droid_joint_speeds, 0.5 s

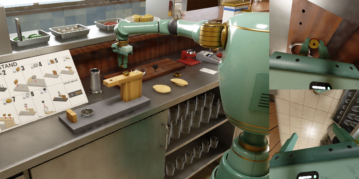R joints 3 137 5 126 154 -78 63, 336 -339 1183, 0 0 -100, 22 98 0, 110. L joints 89 25 95 72 63 103 18, 309 691 995, 1 0 -100, 53 85 1, 29. Torso joints 381. Base. Camera -1147 356 1557, 89 16 -43, 18 -98 1

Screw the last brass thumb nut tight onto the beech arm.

[0.00, 0.00, 0.00, 0.00, 0.00, 0.00, 0.00, 0.00, 0.13, -0.14, -0.30, 0.82, -0.33, 0.42, 1.02, 0.86, 0.000, 0.000, 0.000, 0.000]
